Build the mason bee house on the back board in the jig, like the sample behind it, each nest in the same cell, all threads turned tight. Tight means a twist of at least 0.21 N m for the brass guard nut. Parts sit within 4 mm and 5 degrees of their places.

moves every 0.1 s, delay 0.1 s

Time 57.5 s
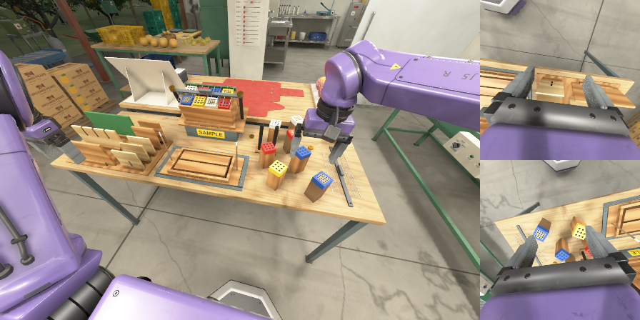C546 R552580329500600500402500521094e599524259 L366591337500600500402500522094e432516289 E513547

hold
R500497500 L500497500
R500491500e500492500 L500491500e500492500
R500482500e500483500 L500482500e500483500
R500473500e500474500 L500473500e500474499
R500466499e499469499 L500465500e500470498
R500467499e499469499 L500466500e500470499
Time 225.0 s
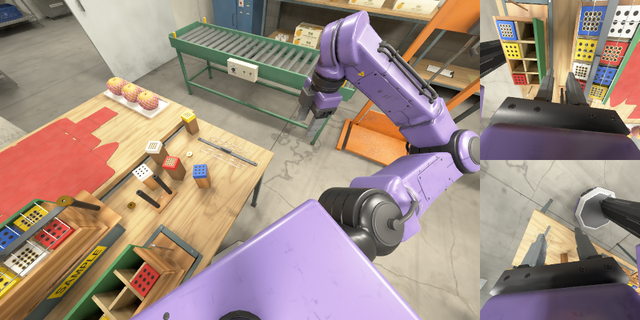C556 R551588338500600500520500402056e617572304 L387588238500600500422500562026e387575165 E469557

B500500592
B500500591
B500500589
B500500587
R500500500 B500500584
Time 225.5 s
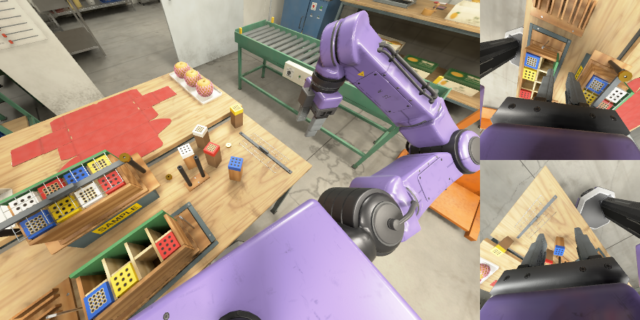C556 R551588338500600500519500402056e619572301 L387588238500600500422500562026e385575169 E469557

B500500580
B500500575
B500500569
B500500563
R501500499 B500500556
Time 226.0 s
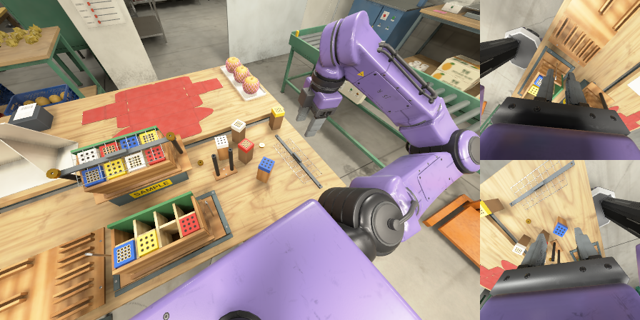C556 R551588338500600500519500402056e617572304 L387588238500600500422500562026e387575165 E469557

B500500549
L500500501 B500500541
R501500500 B500500533
B500500525
B500500516
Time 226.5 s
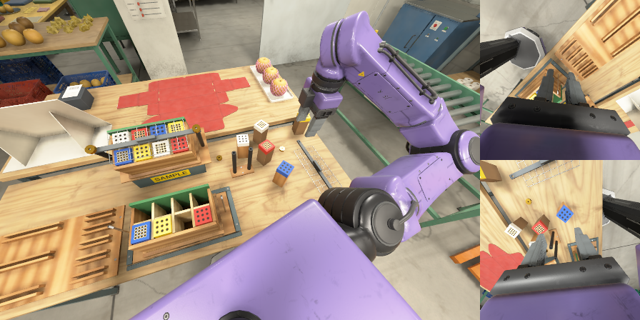C556 R551588338500600500519500402056e617573303 L387588238500600500422500562026e386575166 E469557

R502500500 L501500501 B500500508
hold
hold
hold
hold
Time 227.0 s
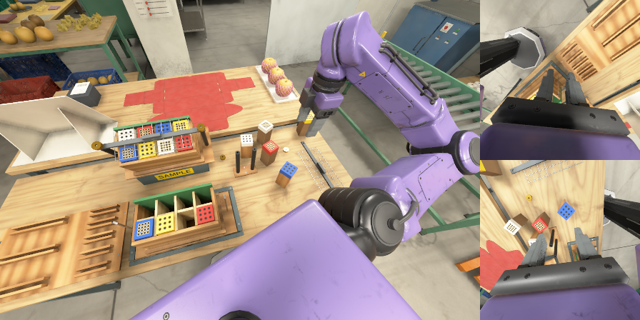C556 R552588338500600500519500402056e617573303 L387588238500600500422500562026e387574165 E469557

hold
R498504507500498500516
R495509515500496500500
R490517529500492500500
R486524541500488500500
R482529551500485500500
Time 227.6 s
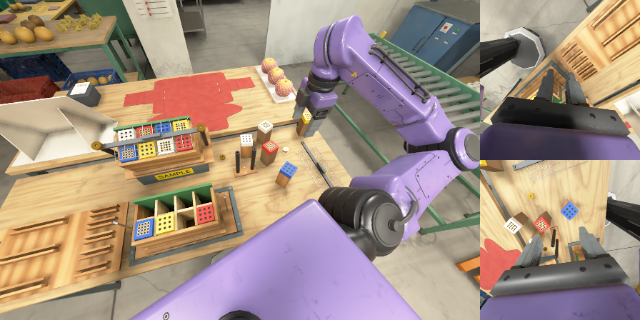C556 R549592345500600500526500403072e615572307 L387588238500600500422500562026e387574165 E469557

R481533557501484500500
R480534559501483500500
R480535560501483501500
R480535561501482501500
R480536561502482501500
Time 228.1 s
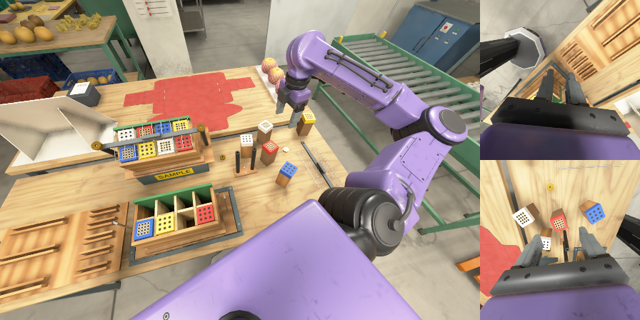C556 R541604367500600499547499412072e607566317 L387588238500600500422500562026e387574165 E469557

R480537560502482500500
R480540557502483500500
R482544551501486500500e466503527
R485547543501489501500e470510523
R490543530501492501500
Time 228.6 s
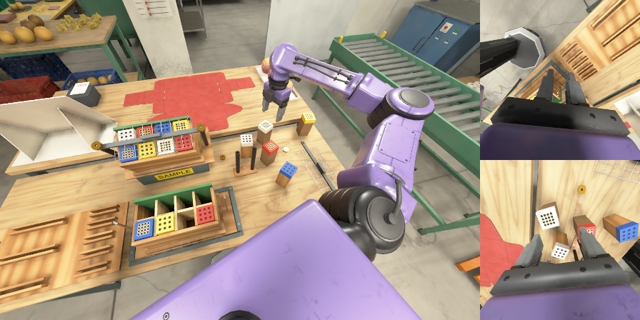C556 R534620388501600499564499423072e593565329 L387588238500600500422500562026e387574165 E469557

R494536518
R497523508501497500500
hold
R499504500501499500500
R500501500
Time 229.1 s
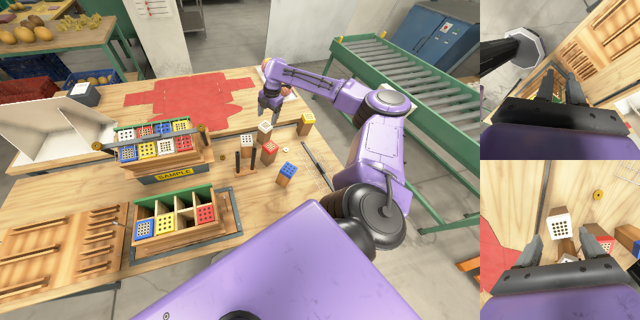C556 R532629392500600500568500427072e589568331 L387588238500600500422500562026e387575165 E469557

hold
hold
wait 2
R500505500
R501511500
R501519500
